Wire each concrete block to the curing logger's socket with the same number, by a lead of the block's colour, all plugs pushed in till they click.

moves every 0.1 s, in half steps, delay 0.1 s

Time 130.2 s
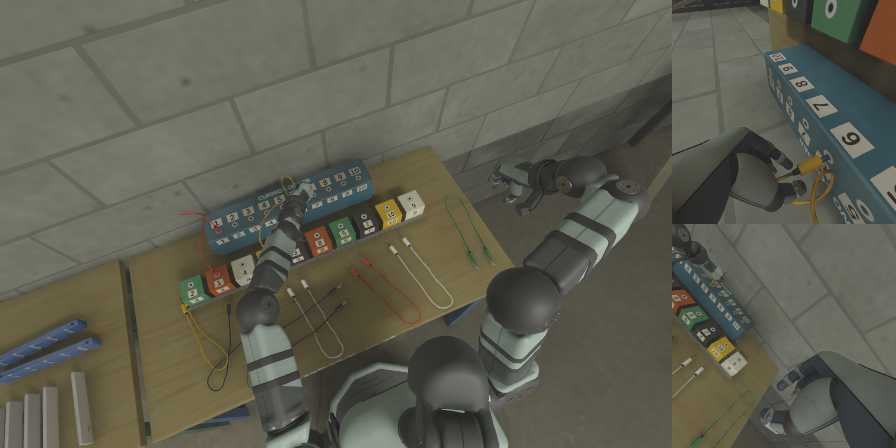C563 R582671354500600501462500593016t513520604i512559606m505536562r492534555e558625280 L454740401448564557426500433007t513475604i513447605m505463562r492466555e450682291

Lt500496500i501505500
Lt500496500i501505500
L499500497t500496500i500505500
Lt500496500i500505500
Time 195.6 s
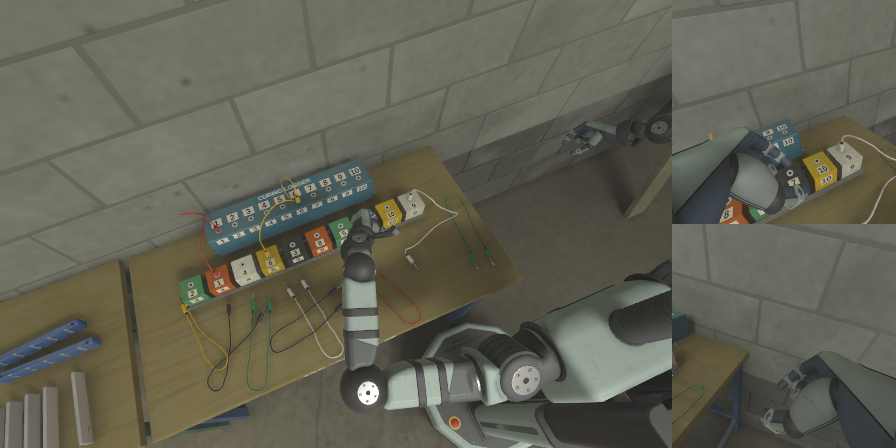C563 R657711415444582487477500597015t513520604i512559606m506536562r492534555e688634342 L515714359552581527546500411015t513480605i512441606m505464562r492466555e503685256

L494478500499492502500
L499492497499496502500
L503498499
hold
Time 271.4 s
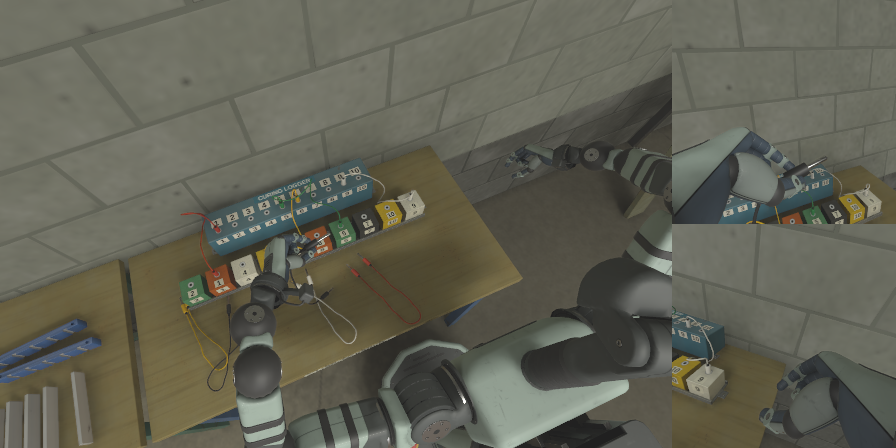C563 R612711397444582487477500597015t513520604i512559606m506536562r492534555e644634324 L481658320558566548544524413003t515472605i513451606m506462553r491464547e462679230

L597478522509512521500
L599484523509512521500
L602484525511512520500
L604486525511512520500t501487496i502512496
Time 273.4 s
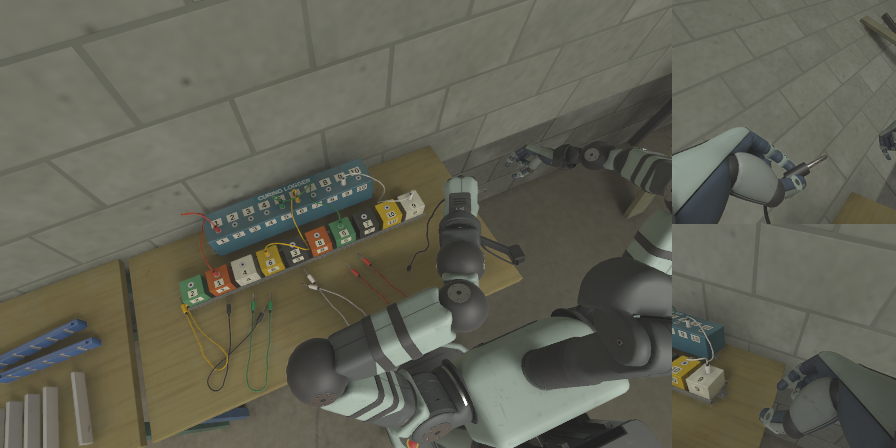C563 R612711397444582487477500597015t513520604i512559606m506536562r492534555e644634324 L554649340528580554503555417003t515472604i514451606m506462553r491464547e486639259

hold
hold
hold
hold
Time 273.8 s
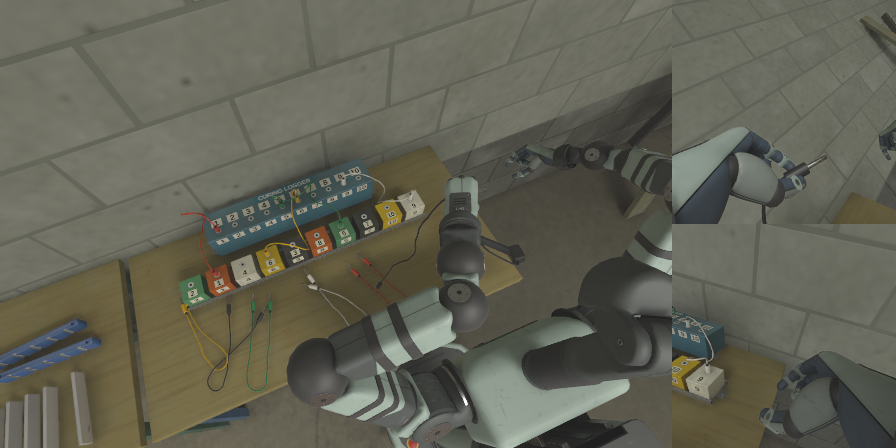C563 R612711397444582487477500597015t513520604i512559606m506536562r492534555e644634324 L554649340528580554503555417003t515472604i514451606m506462553r491464547e486639259

hold
hold
hold
hold
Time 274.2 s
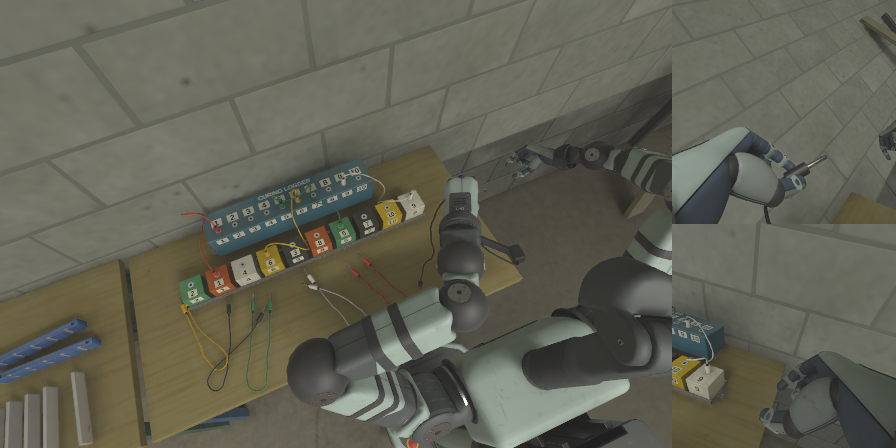C563 R612711397444582487477500597015t513520604i512559606m506536562r492534555e644634324 L554649340528580554503555417003t515472604i514451606m506462553r491464547e486639259

hold
hold
hold
hold
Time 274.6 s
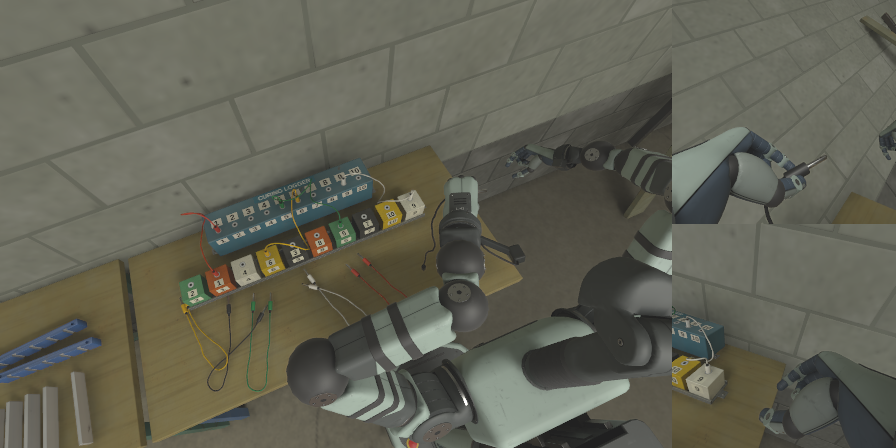C563 R612711397444582487477500597015t513520604i512559606m506536562r492534555e644634324 L554649340528580554503555417003t515472604i514451606m506462553r491464547e486639259

hold
hold
hold
hold
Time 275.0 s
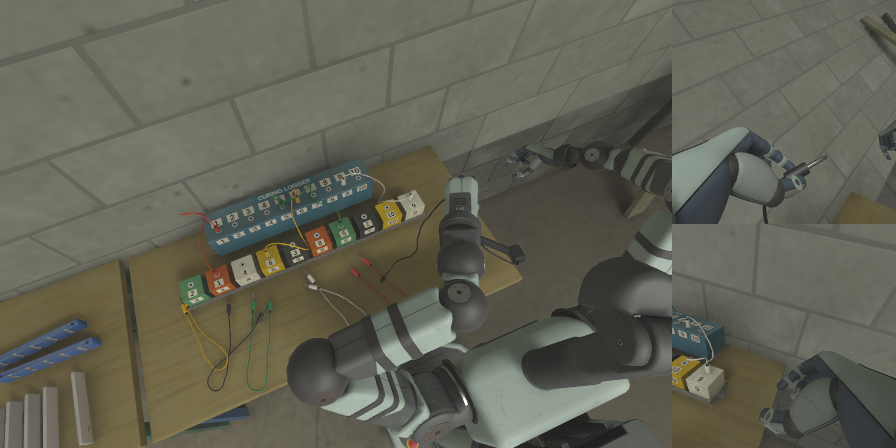C563 R612711397444582487477500597015t513520604i512559606m506536562r492534555e644634324 L554649340528580554503555417003t515472604i514451606m506462553r491464547e486639259

hold
hold
hold
hold
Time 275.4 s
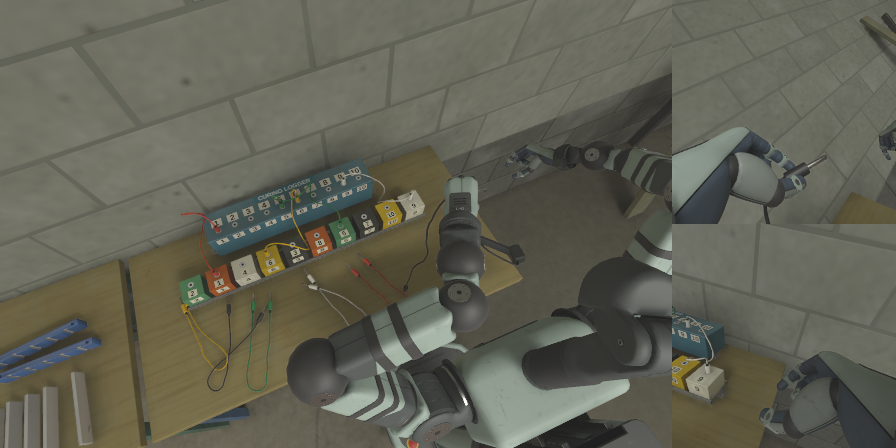C563 R612711397444582487477500597015t513520604i512559606m506536562r492534555e644634324 L554649340528580554503555417003t515472604i514451606m506462553r491464547e486639259

hold
hold
hold
hold
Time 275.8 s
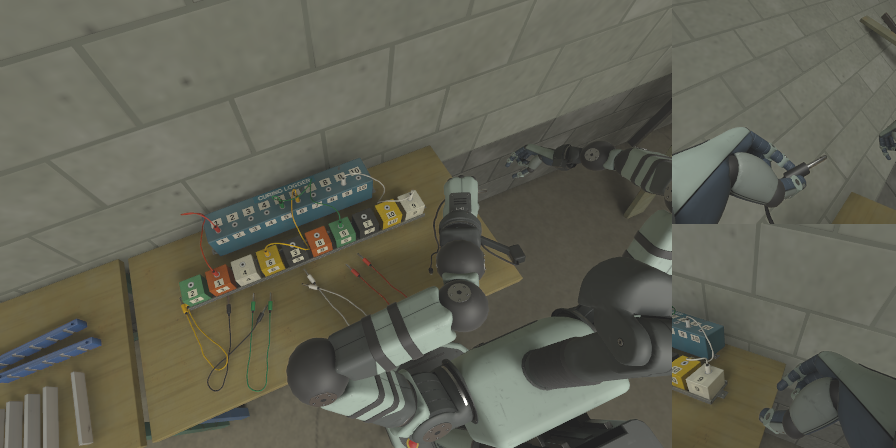C563 R612711397444582487477500597015t513520604i512559606m506536562r492534555e644634324 L554649340528580554503555417003t515472604i514451606m506462553r491464547e486639259

hold
hold
hold
hold
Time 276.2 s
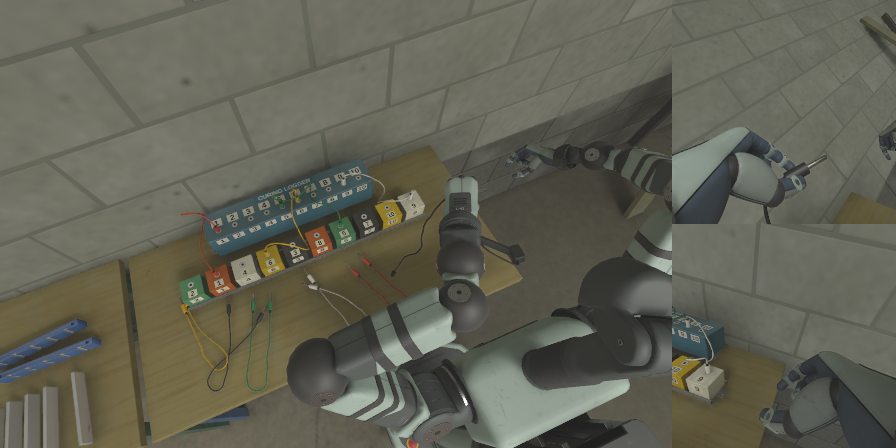C563 R612711397444582487477500597015t513520604i512559606m506536562r492534555e644634324 L554649340528580554503555417003t515472604i514451606m506462553r491464547e486639259

hold
hold
hold
hold
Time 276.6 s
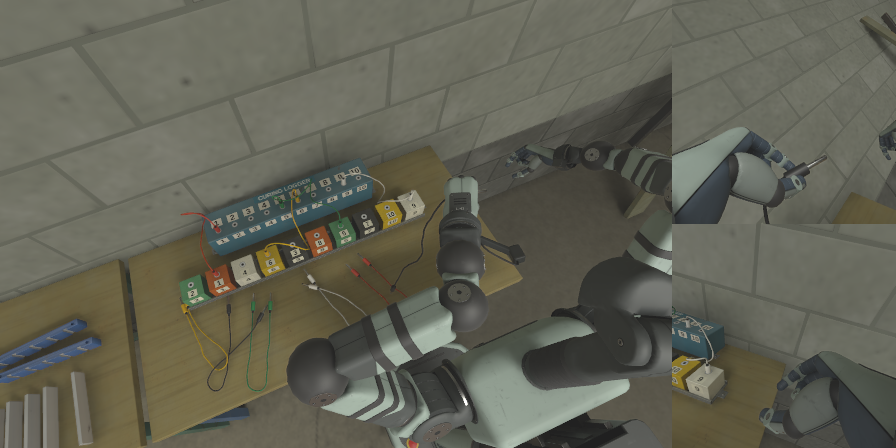C563 R612711397444582487477500597015t513520604i512559606m506536562r492534555e644634324 L554649340528580554503555417003t515472604i514451606m506462553r491464547e486639259

hold
hold
L524500504501500507500
L549502512501500513500
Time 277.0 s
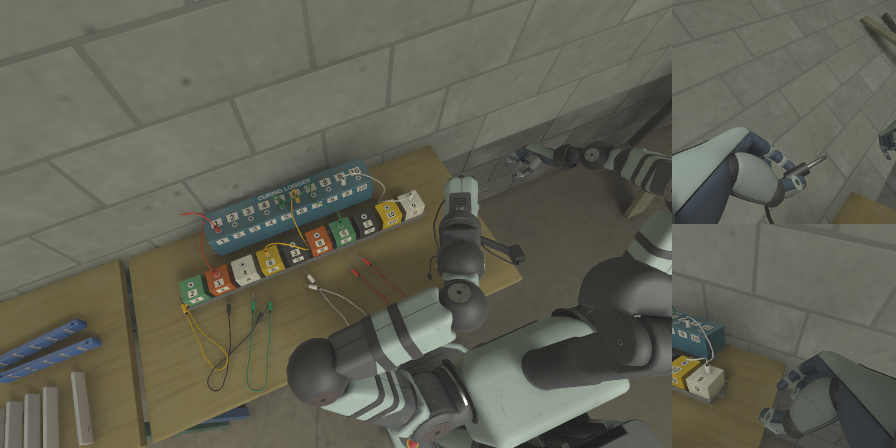C563 R612711397444582487477500597015t513520604i512559606m506536562r492534555e644634324 L557649341526580554501555417003t515472604i514451606m506462553r491464547e488637260

L575512522503500519500
L587526529504500523500
L580548533501498524500
L558568532498496525500e579484550
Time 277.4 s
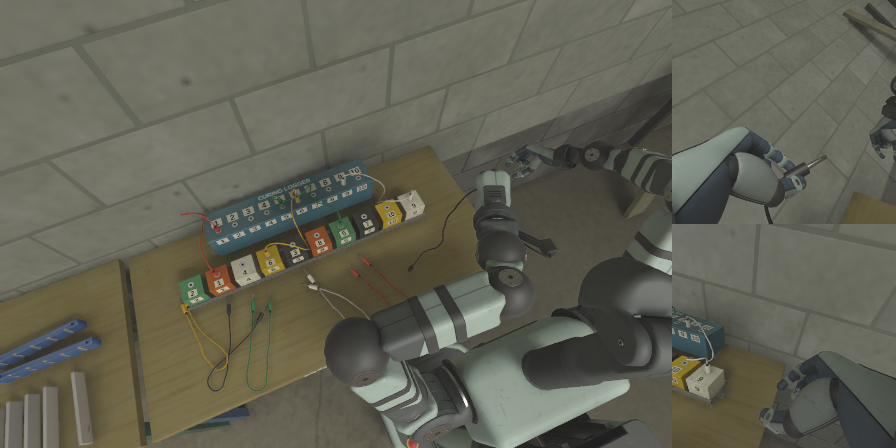C563 R613711397444582487477500597015t513520604i512559606m506536562r492534555e644634324 L573657347511583555493556417003t515472604i514451606m506462553r491464547e505630267

L527586528498496525500e559496550
L501594524498496525500e543504543
L481596520496494524500e532508537
L468594519492492525500e528512537
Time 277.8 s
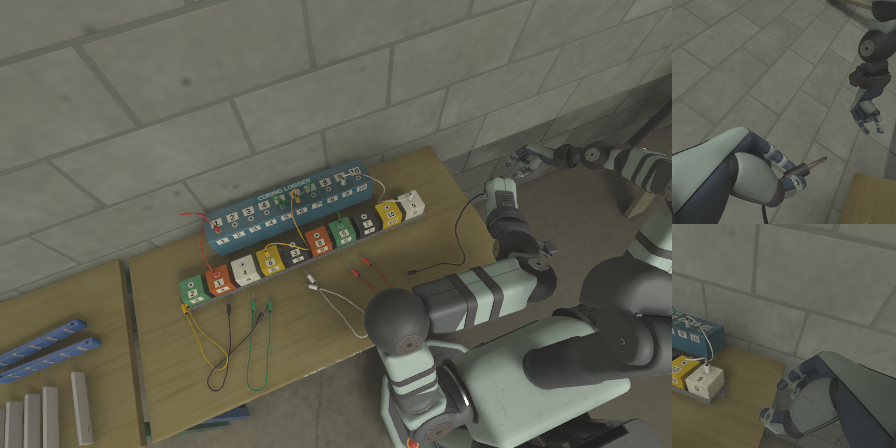C563 R612711397444582487477500597015t513520604i512559606m506536562r492534555e644634324 L573674353496585553486552416003t515472604i514451606m506462553r491464547e516630276

L458588524491492527500e520514541
L452582528491492527500
L443578533489492526500
L438570535488492525500
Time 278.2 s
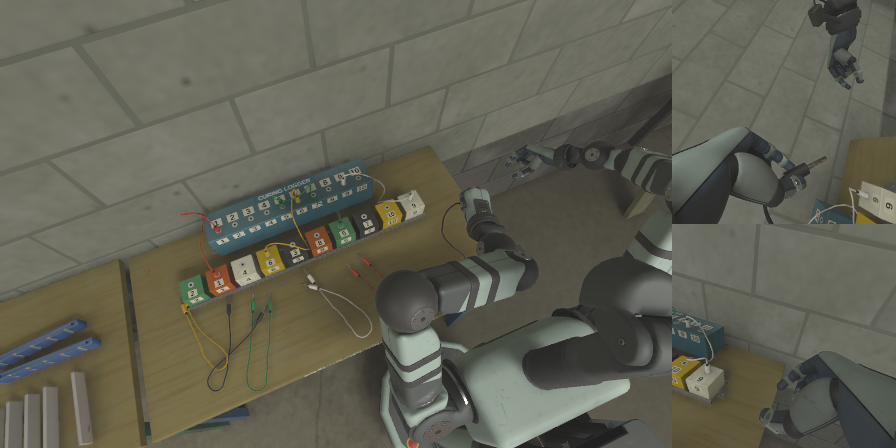C563 R613711397444582487477500597015t513520604i512559606m506536562r492534555e644634324 L563693359476586546482543411003t515472604i514451606m506462553r491464547e519633284

L433562537488492525500
L428558540487494527500
L424550543488494525500
L421546545488494525500e481534536
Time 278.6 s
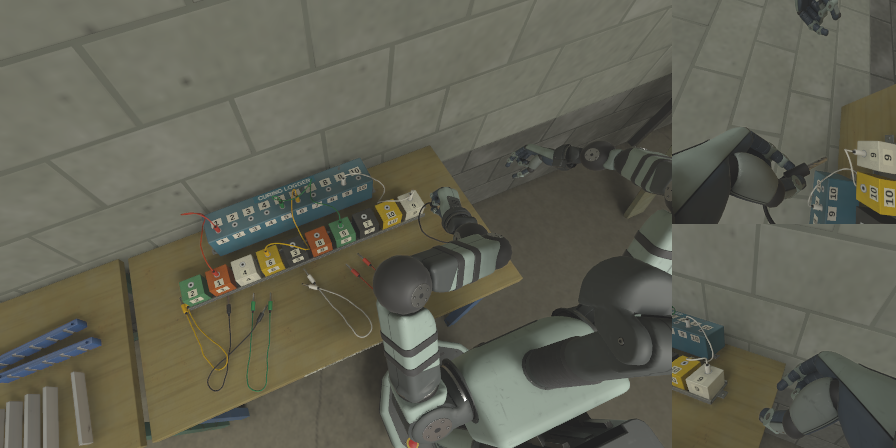C563 R612711397444582487477500597015t513520604i512559606m506536562r492534555e644634324 L548705367458583536480530407003t515472604i514451606m506462553r491464547e518638292

L418542547488496525500e477534534
L416540546488498525500t499488496i502512496e479532530
L419542545488500523500t499489497e482532529
L422548544488500523500i501511496e485538531
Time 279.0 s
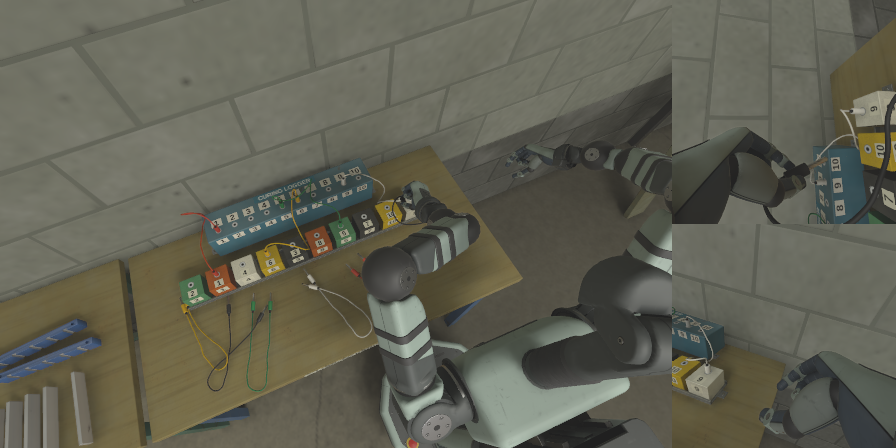C563 R612711397444582487477500597015t513520604i512559606m506536562r492534555e644633324 L530715377443577527477517404003t515472604i514451606m506462553r491464547e513645298

L425556541490502524500e486542533
L430564538491504522500t500487496i501513496
L439576533492506520500t500488496i502511496
L450582527494506519500
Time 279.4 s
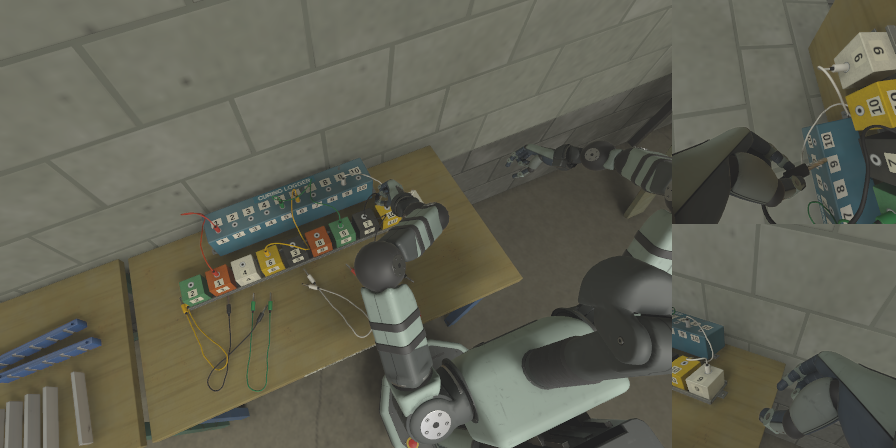C563 R612711397444582487477500597015t513520604i512559606m506536562r492534555e644633324 L514731386430568523472504404003t514472605i513451606m506462553r491464547e511654305

L465584518496504516500i502512496
L479580509498504510500t500489497
L491564501
L496544498501502503500
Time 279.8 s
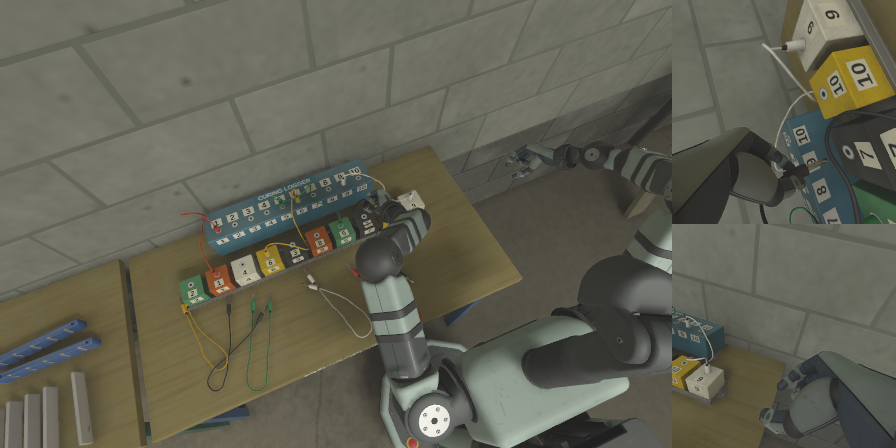C563 R613711397444582487477500597015t513520604i512559606m506536562r492534555e644633324 L509746389426563524470501405003t514472605i513451606m506462553r491464547e512664311

L499522497
L500506496500500500500
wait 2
L499498497
hold
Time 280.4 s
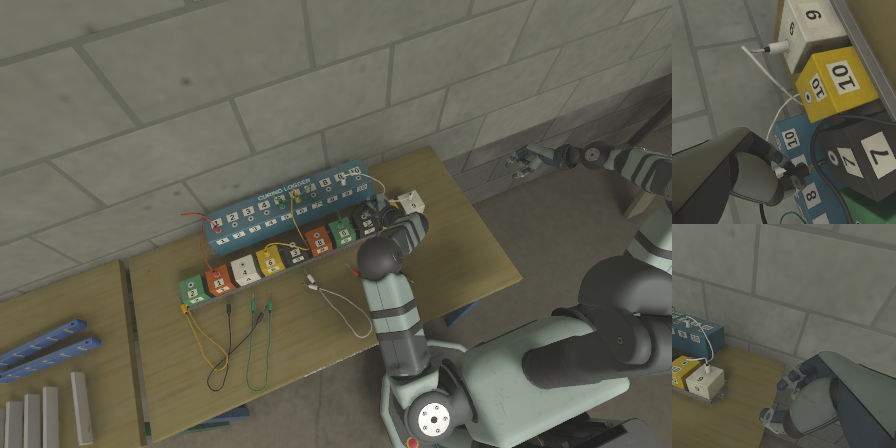C563 R612711397444582487477500597015t513520604i512559606m506536562r492534555e644633324 L509748389426563524470501405003t514472605i513451606m506462553r491464547e512666312

hold
L497498497
hold
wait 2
L496502498495500496500
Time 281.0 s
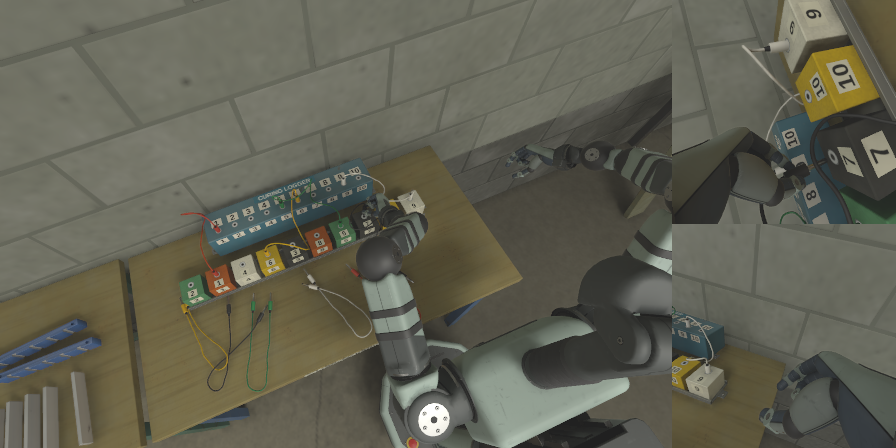C563 R612711397444582487477500597015t513520604i512559606m506536562r492534555e644633324 L509748389426563524470501405003t514472605i513451606m506462553r491464547e512666312

L496504498492500493500
L498506499494500493500e487510501
L501510498
L499512497
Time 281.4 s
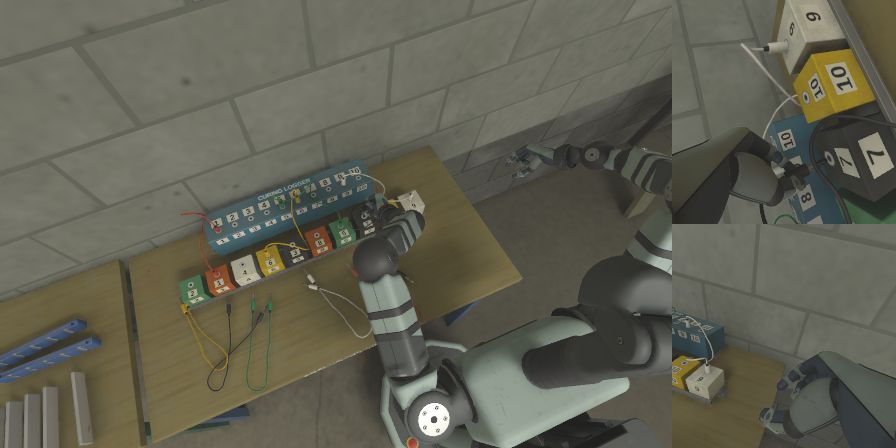C563 R612711397444582487477500597015t513520604i512559606m506536562r492534555e644633324 L509749389429567521470498405003t514472605i513451606m506462553r491464547e510667312

L499508497
hold
L500500496
hold
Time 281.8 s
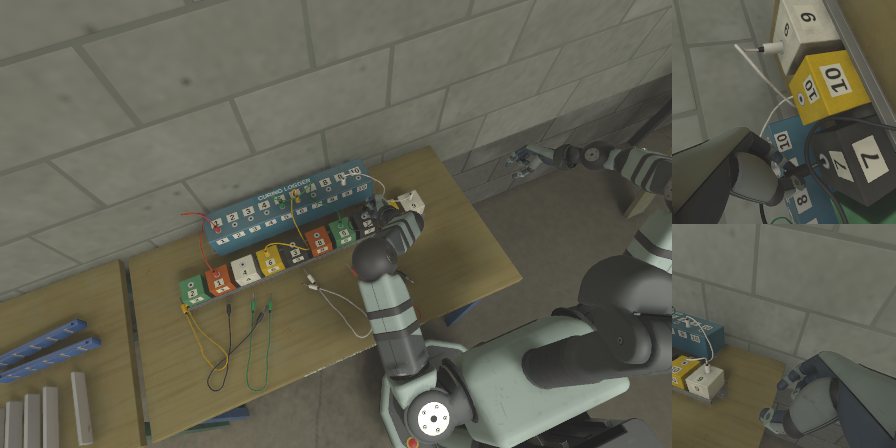C563 R613711397444582487477500597015t513520604i512559606m506536562r492534555e644633324 L509751389429567521470498405003t514472605i513451606m506462553r491464547e510668312

hold
hold
L499500497
L498502499498500499500i502511496
L500506500
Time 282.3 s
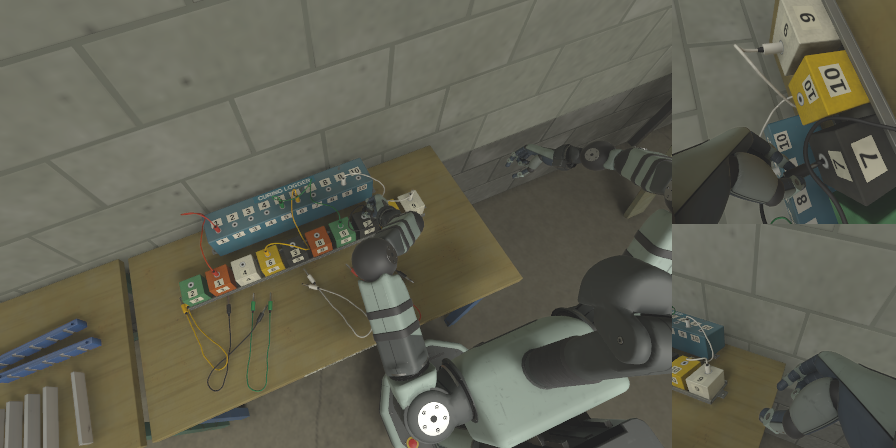C563 R612711397444582487477500597015t513520604i512559606m506536562r492534555e644633324 L509751389429567521470498405003t514472605i513451606m506462553r491464547e510668313

L501510498
L499512497
L500512496
L498514495t502488496i502513496
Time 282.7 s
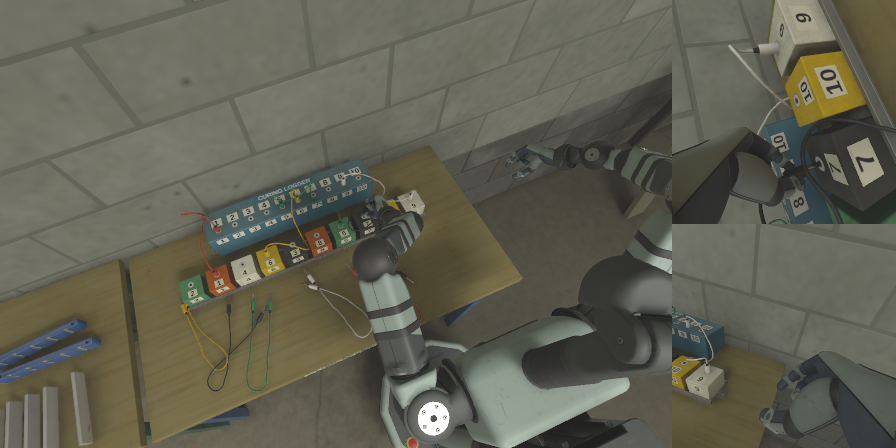C563 R613711397444582487477500597015t513520604i512559606m506536562r492534555e644633324 L509753389429567521470498405003t513472605i513450606m506462553r491464547e510669313

L498514495t503486495i503515495
L497510497t503484494i503517493
Lt502483493i503519492
Lt502481493i503521491
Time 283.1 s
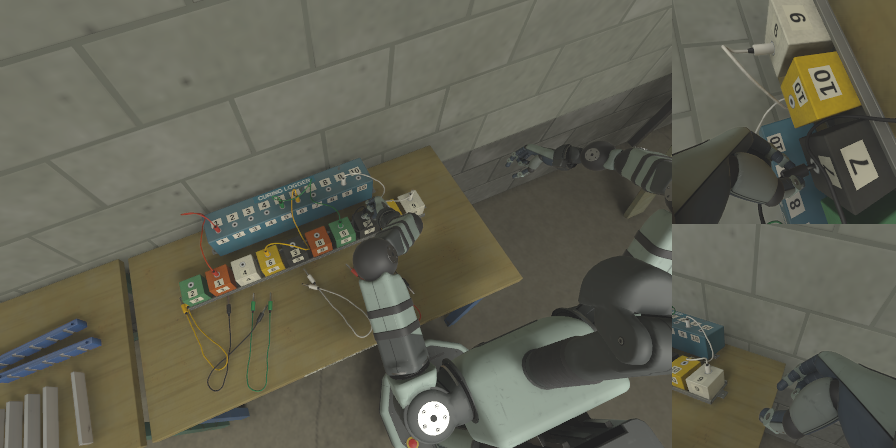C563 R613711397444582487477500597015t513520604i512559606m506536562r492534555e644633324 L509754389429567521470498405002t514471604i514451606m506462553r491464547e510670314

Lt503480492i503521491
Li501521490
Li503521491
L500504496t503482493i503519492
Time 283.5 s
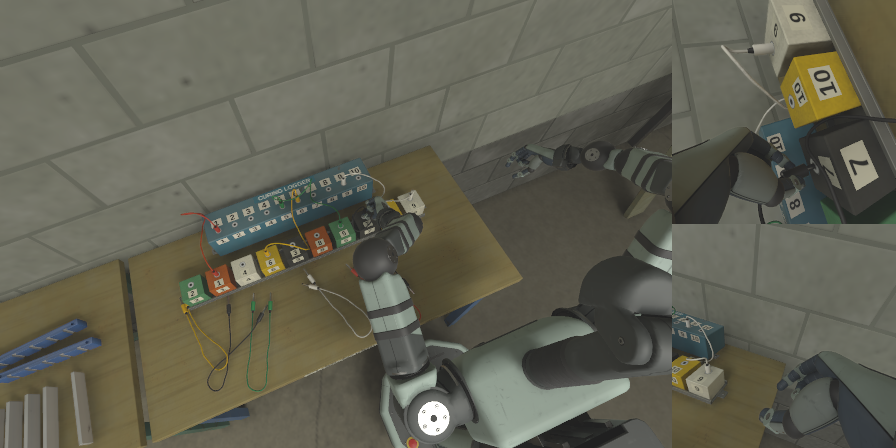C563 R613711397444582487477500597015t513520604i512559606m506536562r492534555e644633324 L509754389429567521470498405002t514471604i514451606m506462553r491464547e510670314

L500502496t501492497i501509497
L500498496t500501500i501500500
Li500499500
L499496497i500499500
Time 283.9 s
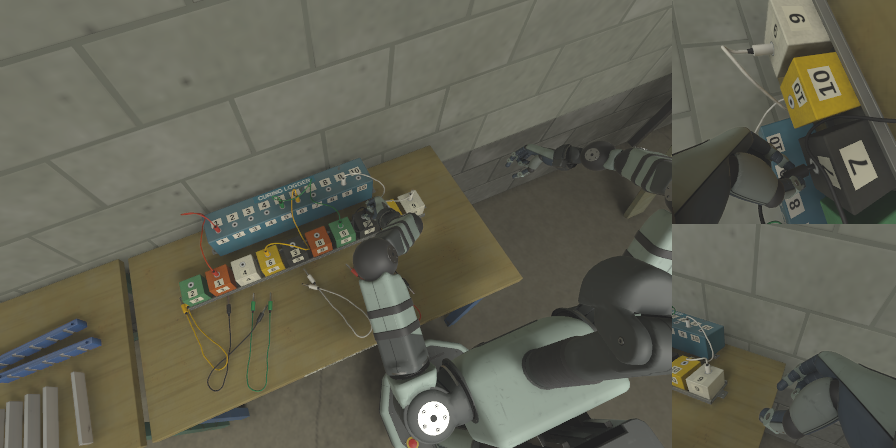C563 R612711397444582487477500597015t513520604i512559606m506536562r492534555e644633324 L509754389429567521470497405004t514473604i513450606m506462553r491464547e510670314

L496484498503500499500t500501500
L493466501505500498500t499499500i500503499m500501505r500501504
L493468501t499492498i501509497m499501509r501502508
Lt500488497i502513496m500501505r501501504
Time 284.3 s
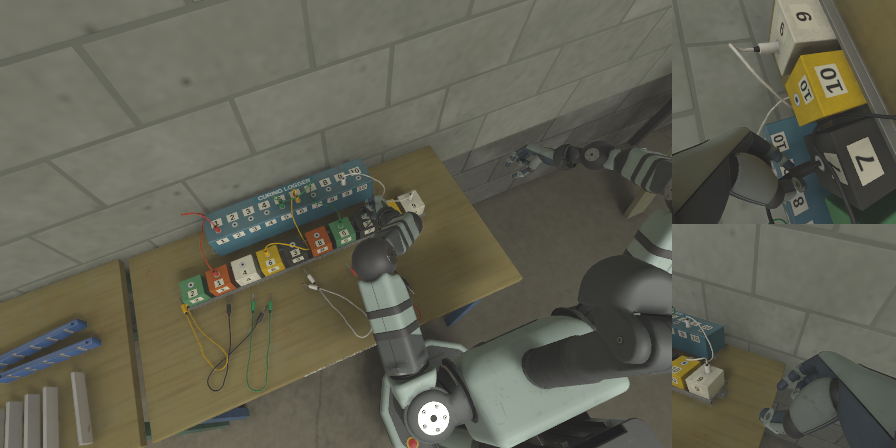C563 R612711397444582487477500597015t513520604i512559606m506536562r492534555e644633324 L508750389430567522470500405002t513472604i513452605m506464557r491465550e509667312

Lt500488496i502512496m500499499r500500499
Lt501490496m500500497r500500498
L499500497t500494498i501506498m500500497r500500498
Lm500500498r500499498
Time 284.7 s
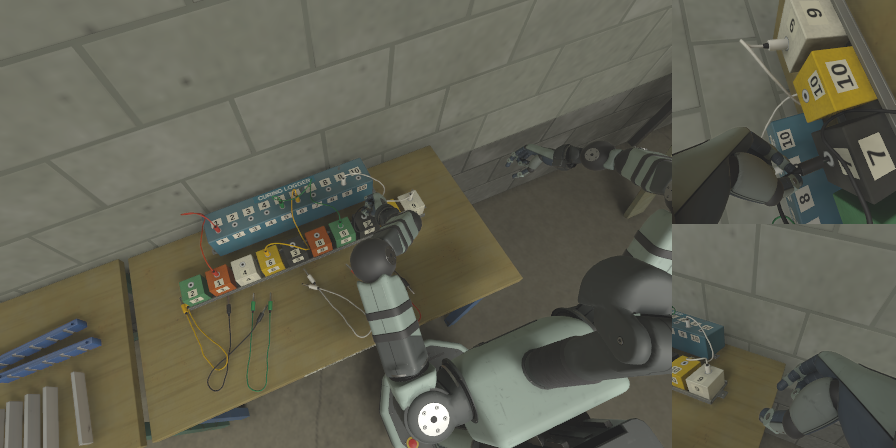C563 R612711397444582487477500597015t513520604i512559606m506536562r492534555e644633324 L508750389430567522470500405000t513468603i514456604m506463557r492466550e509667312

Lm500500498
L499502497t500493498m500500498r500499498
L500508496m500500498r500499498
L500516496i501507497
L502524494t502491497i502509496m500499498
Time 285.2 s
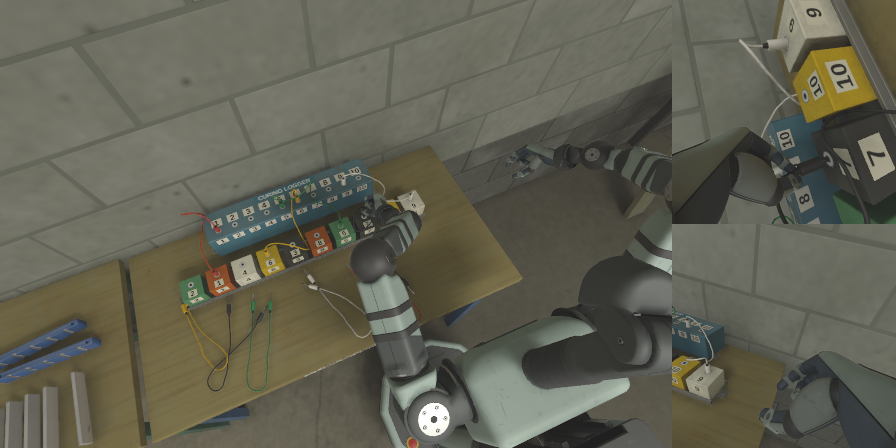C563 R613711397444582487477500597015t513520604i512559606m506536562r492534555e644633324 L508750389429567522470500405000t511467603i514456604m506463554r492464547e509668312

L503528493t503489496i502511495
L505534489t503488496i502513495
L506542490t504486494i503515493
L507546488t504485494i503517492
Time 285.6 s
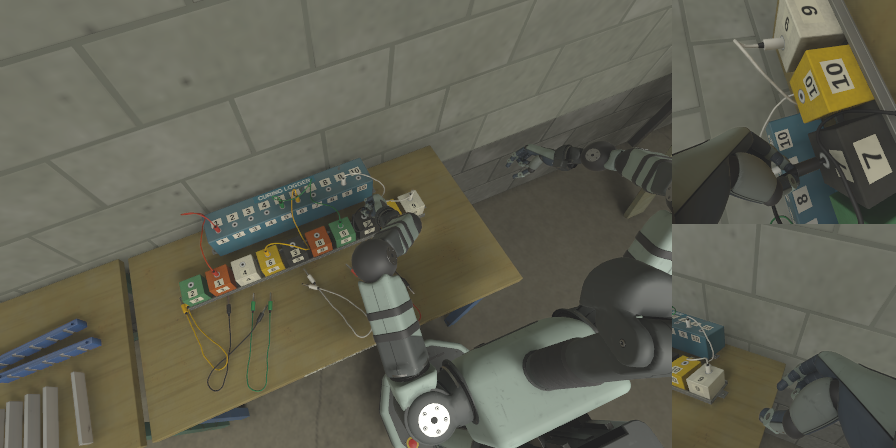C563 R613711397444582487477500597015t513520604i512559606m506536562r492534555e644633325 L508752389429566523470502405000t510466603i514455605m506462553r492464547e510669313

L508542490t505484493i504518491
L512534487
L512534487
L510528491
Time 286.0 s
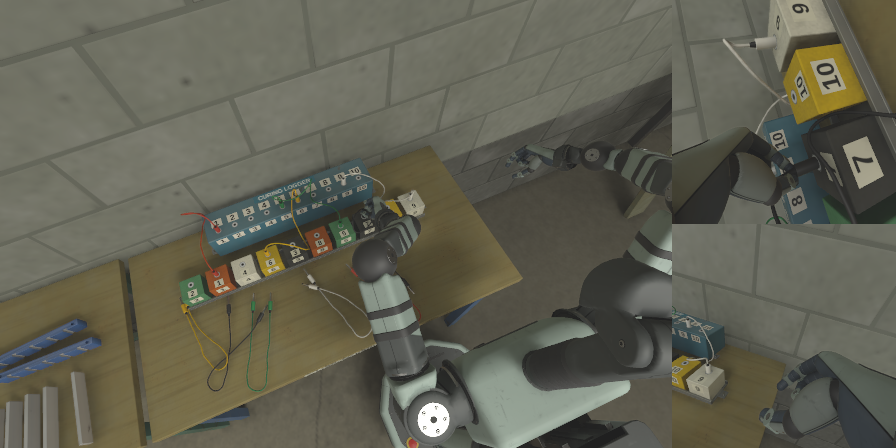C563 R612711397444582487477500597015t513520604i512559606m506536562r492534555e644634325 L508754389428566524470502404000t510465602i514455605m506462552r492464547e510671314

L507518494
L504506495
L503496497
L503494497
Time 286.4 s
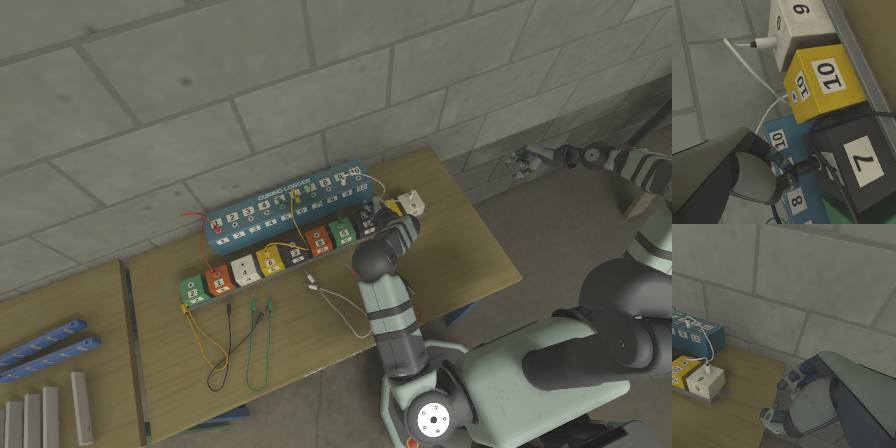C563 R612711397444582487477500597015t513520604i512559606m506536562r492534555e644634324 L507754389429567523470500405000t511465603i514457604m506462552r492464547e510669313

hold
hold
hold
L506494496
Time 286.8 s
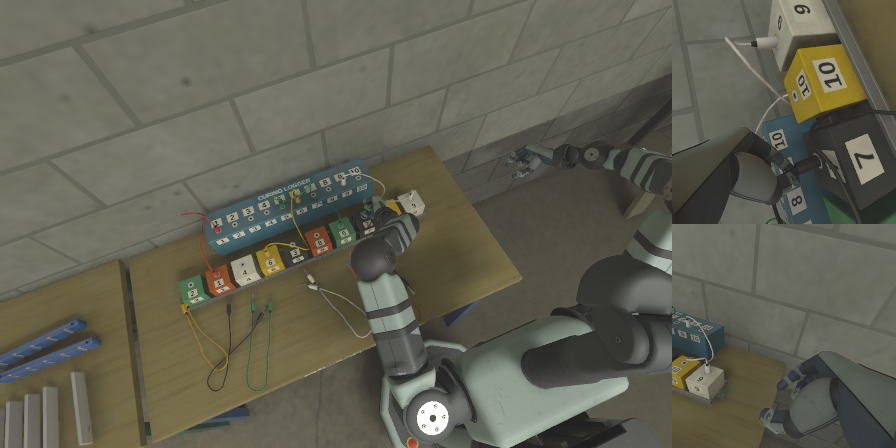C563 R612711397444582487477500597015t513520604i512559606m506536562r492534555e644633324 L507753389429567522470500405000t512465602i514457604m506462552r492464547e510669313

Lt502489495i502512494m500500501r500501501
Lt501501500i500499499m500500503r500501504
L508496497t500513502i498487501m500503507r500502508e496506500
L509502495t499516502i494484501m500502507
L506498496t500516501i496484501m500501507r500501505
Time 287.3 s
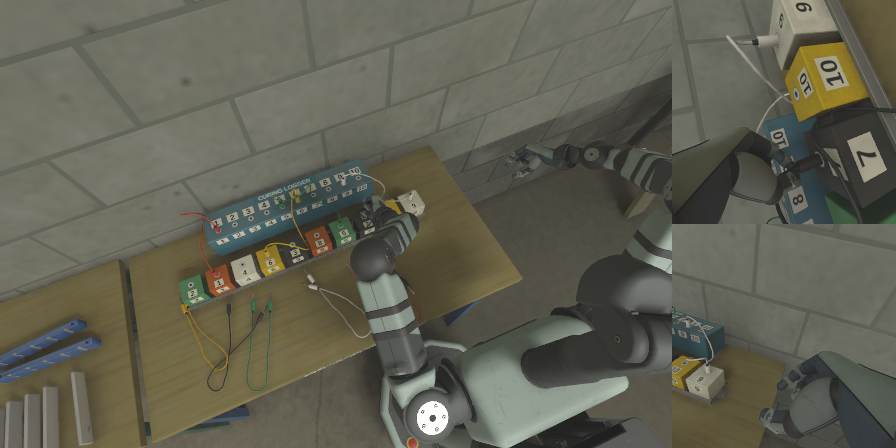C563 R612711397444582487477500597015t513520604i512559606m506536562r492534555e644633324 L508753389430568522470500405000t512470603i515451604m506464557r492466552e509669313

L506490496t500509501i498492501m500499504
L510484491t500503500i500498500m500500502
L518480483m500499501
L523480475499500497500
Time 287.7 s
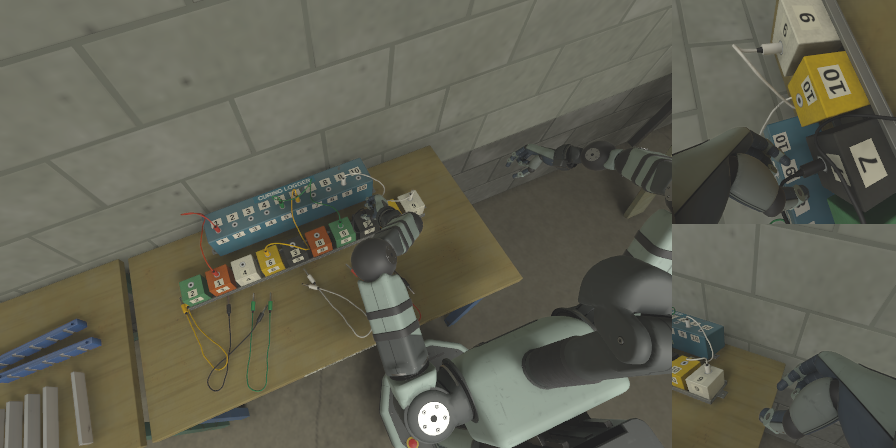C563 R613711397444582487477500597015t513520604i512559606m506536562r492534555e644633324 L510751388430568522470500405017t512482604i512440605m506464562r492466555e510667312

L525482469493504491500t500499500
L522486468486508481500
L520488467483510473500
L517492464480512470500
